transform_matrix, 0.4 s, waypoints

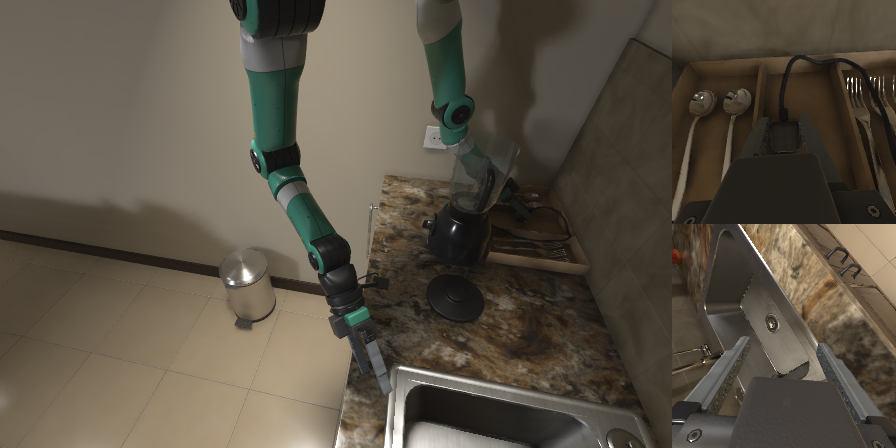R 261 -283 309, 64 -21 -74, -70 26 -67, 80. L 295 499 237, 66 43 -62, 55 -84 0, 35. Base. Camera 382 -511 922, -50 54 -68, 74 67 -1
right matrix: -0.333 -0.696 0.636 0.261 -0.943 0.260 -0.210 -0.283 -0.019 -0.669 -0.743 0.309; gripper: 0.080
left matrix: 0.520 0.548 0.655 0.295 0.345 -0.837 0.425 0.499 0.781 0.005 -0.624 0.237; gripper: 0.035
base: 0.000 0.000 0.000

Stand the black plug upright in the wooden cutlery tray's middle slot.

right matrix: -0.333 -0.696 0.636 0.262 -0.943 0.260 -0.209 -0.284 -0.020 -0.669 -0.743 0.309
left matrix: 0.668 0.458 0.586 0.296 0.348 -0.889 0.298 0.498 0.658 0.005 -0.753 0.241; gripper: 0.025
